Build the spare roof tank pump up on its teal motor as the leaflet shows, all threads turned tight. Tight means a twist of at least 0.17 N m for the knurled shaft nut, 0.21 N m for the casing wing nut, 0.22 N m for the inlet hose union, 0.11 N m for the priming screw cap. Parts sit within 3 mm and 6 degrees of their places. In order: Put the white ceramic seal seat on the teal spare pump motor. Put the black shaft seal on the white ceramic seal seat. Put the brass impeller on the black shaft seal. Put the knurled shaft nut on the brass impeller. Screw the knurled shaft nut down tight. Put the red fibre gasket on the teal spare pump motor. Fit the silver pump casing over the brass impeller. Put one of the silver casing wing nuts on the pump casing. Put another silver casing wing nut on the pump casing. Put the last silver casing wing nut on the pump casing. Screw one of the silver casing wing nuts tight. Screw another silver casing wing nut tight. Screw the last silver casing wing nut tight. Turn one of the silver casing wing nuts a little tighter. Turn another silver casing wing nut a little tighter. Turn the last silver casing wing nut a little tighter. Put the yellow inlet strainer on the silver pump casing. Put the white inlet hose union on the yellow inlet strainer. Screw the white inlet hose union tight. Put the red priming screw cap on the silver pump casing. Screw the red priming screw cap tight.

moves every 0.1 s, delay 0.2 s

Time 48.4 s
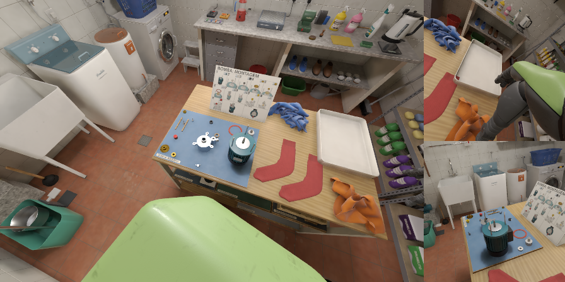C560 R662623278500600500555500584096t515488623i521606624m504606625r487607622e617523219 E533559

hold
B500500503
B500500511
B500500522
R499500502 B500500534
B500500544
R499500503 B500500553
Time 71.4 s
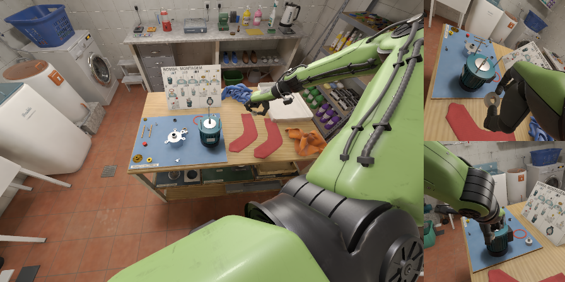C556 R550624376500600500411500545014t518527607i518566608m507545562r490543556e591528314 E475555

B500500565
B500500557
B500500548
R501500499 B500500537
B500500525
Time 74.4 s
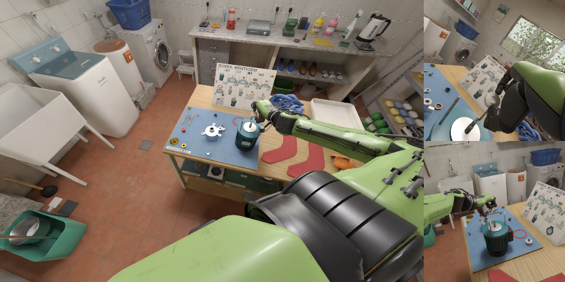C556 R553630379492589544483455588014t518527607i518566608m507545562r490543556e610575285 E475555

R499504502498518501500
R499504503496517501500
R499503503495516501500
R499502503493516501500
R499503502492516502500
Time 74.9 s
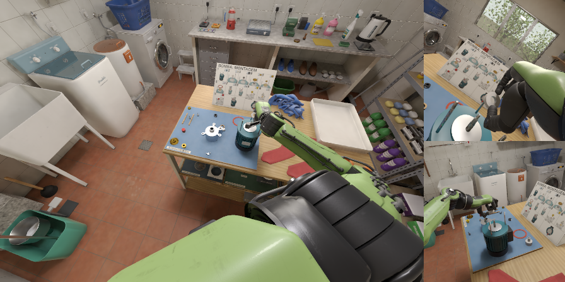C556 R553632380503591542513458590014t518527607i518566608m507545562r490543556e599600281 E475555

R499503502491515503500
R500503503490514503500
R500502503490514503500
R500502502490514504500
R500502502490514504500
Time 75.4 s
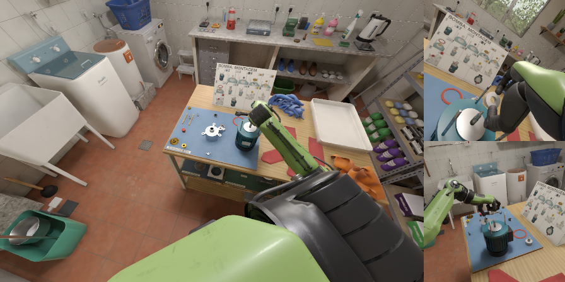C556 R553634381508597524540474588014t518527607i518566608m507545562r490543556e583613287 E475555

R501502502490514504500
R501502502491514505500
R501502502493514505500
R501501502494512504500
R501500501496508503500
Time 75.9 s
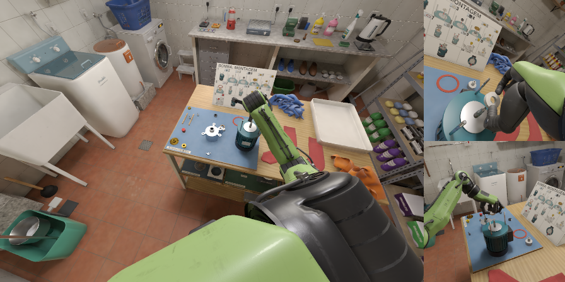C556 R552636381503600505564494577014t518527607i518566608m507545562r490543556e570615297 E475555

R501499500498504501500
hold
hold
hold
R501502499498505502500
R501504498495511503500
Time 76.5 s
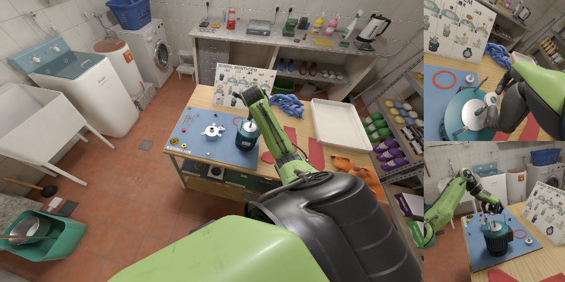C556 R553636381500600500571500570014t518527607i518566608m507545562r490543556e566614301 E475555

R501504498494513504500
R501504498494512503500
R501509499
R501513499
R501516499500498500500
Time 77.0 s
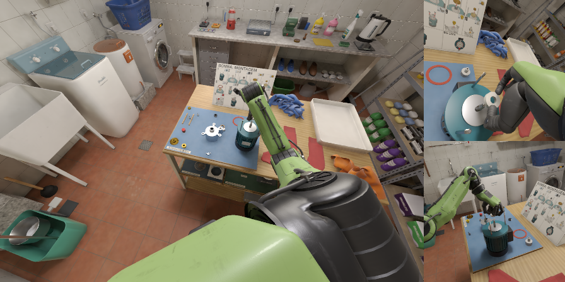C556 R553638380494600492582509557014t518527607i518566608m507545562r490543556e562613305 E475555

R500516500500497500500
R499516500500497500500
R499516500500497500500
R500516500501496500500
R500515500501496500500
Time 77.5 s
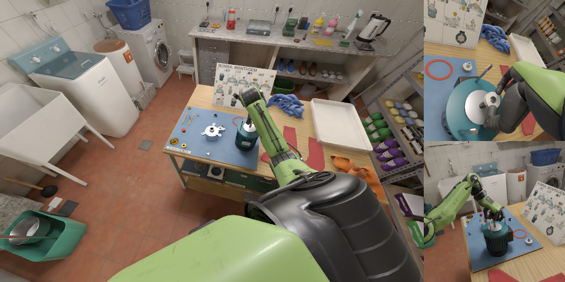C556 R553646380494599491581510558014t518527607i518566608m507545562r490543556e562615303 E475555

R500514500500497500500
R500513500500497500500
R500510500500497500500
R500506500
R500503500
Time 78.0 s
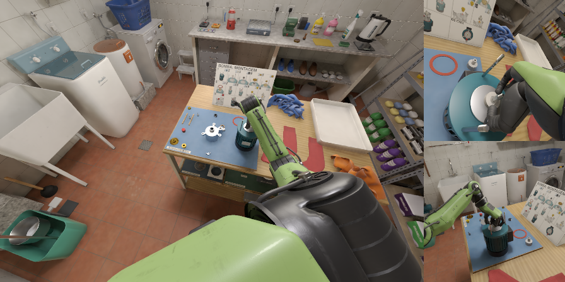C556 R553654380495599491577510563014t518527607i518566608m507545562r490543556e562617300 E475555

hold
hold
Rt500503499i501497499
R500500500t500500501i500499500
R500497500t500498500i500501500
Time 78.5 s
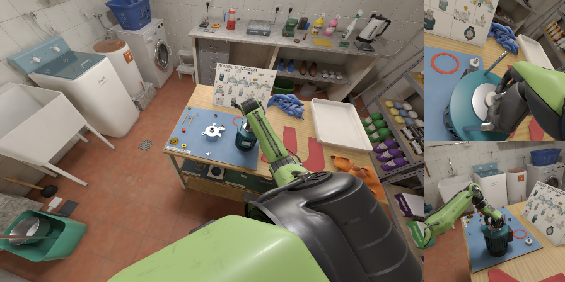C556 R553656380495599491576510564014t518527607i518566608m507545562r490543556e562618299 E475555

R500492500500502500500t500497501i500503500
R500482500500504500500t499496500i499505500
R500474500500506500500t499495500i499506500m500499503r500499503
R500471500500506500500t499496499m500498507r500497506
R500471500500506500500m500499508r500497507
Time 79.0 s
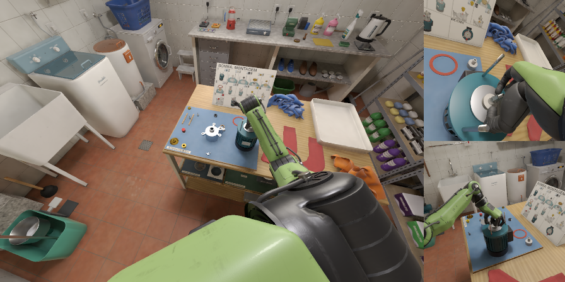C556 R553652380494599491578510562018t517524607i517569608m507545562r490543556e562617300 E475555

R500472500500505500500m500499507r500499506
R500476499500504500500m500500505r500500504
R500485500r500500503
hold
R501499500
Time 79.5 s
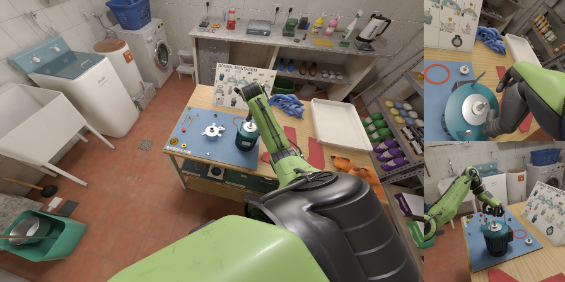C556 R553637380493599492584510554023t517520606i517573608m507543572r490540564e562613306 E475555

hold
R500499500t500502500i500499500m499500501
R499494500t500503500i500497499m499500500
R499490500500499499500i500498500m500500501
R500492499i500498499m500500499
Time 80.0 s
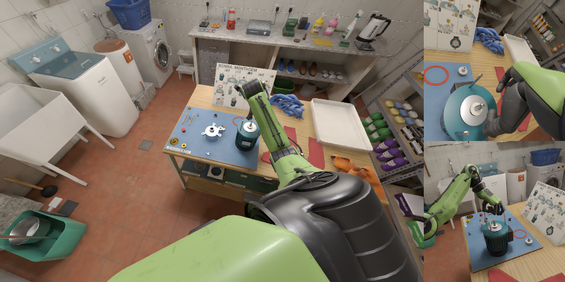C556 R553636380494599492584510553022t517521606i517573608m506543574r490540566e562612306 E475555

R500497499i500500501m500500501
Ri500501500
Ri500501500m500500501
hold
hold
R499500500500500500500i500499500
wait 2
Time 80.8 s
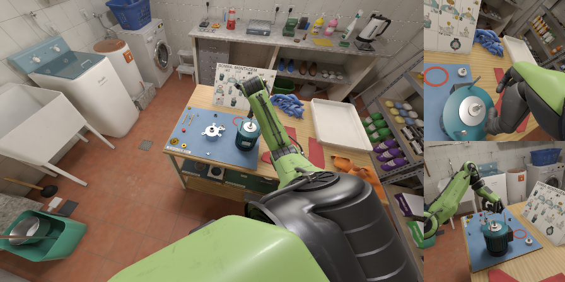C556 R553633380494600492584509554019t517523606i517571607m506543575r490540566e562611307 E475555

hold
B500500505
B500500519
B500500538
R498500501 B500500552
R497500501 B500500559
B500500556
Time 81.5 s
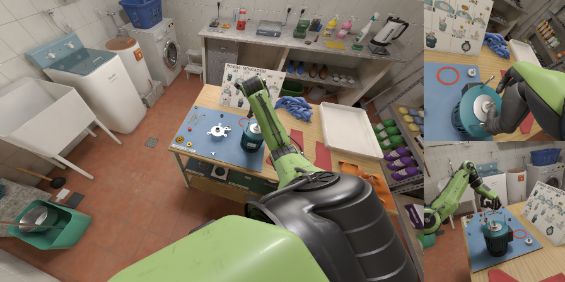C556 R553633380494599492583509554019t517523606i517571607m506543575r490540566e563611306 E475555

R500499499500500500500 B500500545
B500500528
B502500511
R502500500 B509500500
B521500498
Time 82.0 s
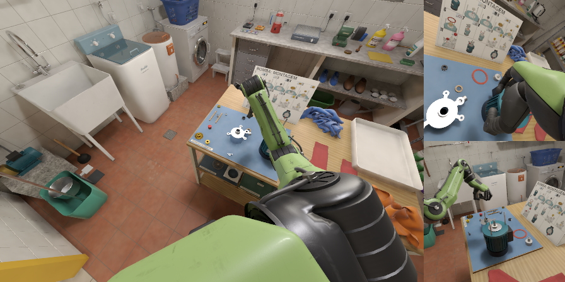C556 R553633380494599492583509554019t517523606i517571607m506543575r490540566e563611307 E475555

B534500499
B546500501
B554500501
B560500501
B563500501
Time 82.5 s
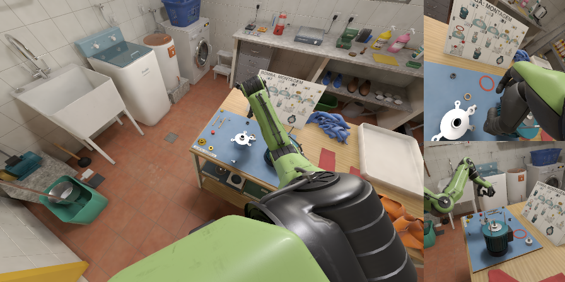C556 R553633381494600492583509554019t517523606i517571607m506543575r490540566e563611305 E475555

B564500501
B562500501
B557500501
B549500501
B539500501
